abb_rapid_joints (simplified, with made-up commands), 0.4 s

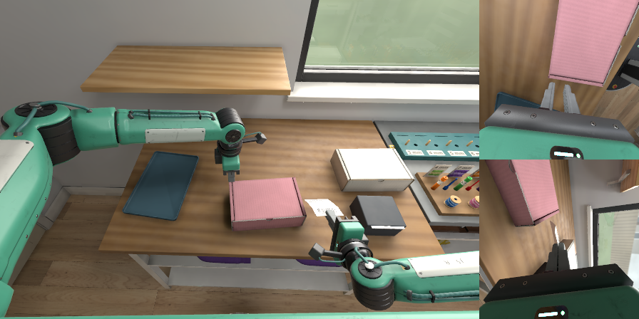R joints 54 64 -114 139 -33 -81 17, 428 -258 155, 91 1 -42, 42 1 91, 0. L joints 82 19 -101 90 82 -76 -13, 579 20 147, 0 0 -100, -100 -7 0, 18. Torso joints 726. Base. Head -1 49. Camera 133 -3 734, 66 -1 -75, -1 -100 0
T_ROB_R: MoveAbsJ [54.1,63.8,-114.2,138.7,-33.0,-80.6,17.5], v10, fine, tool0;
T_ROB_R: g_MoveTo 0.0;
T_ROB_L: MoveAbsJ [81.7,18.6,-101.0,90.0,81.5,-76.3,-12.9], v10, fine, tool0;
T_ROB_L: g_MoveTo 18.0;
Set_torso [725.9];
Set_base [0.0,0.0,0.0];
Set_head [-0.7,48.7];

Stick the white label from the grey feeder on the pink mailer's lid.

T_ROB_R: MoveAbsJ [54.8,44.2,-108.8,132.7,-23.9,-90.1,12.1], v300, fine, tool0;
T_ROB_R: g_MoveTo 0.3;
T_ROB_L: MoveAbsJ [81.7,18.6,-101.0,90.0,81.5,-76.4,-12.8], v10, fine, tool0;
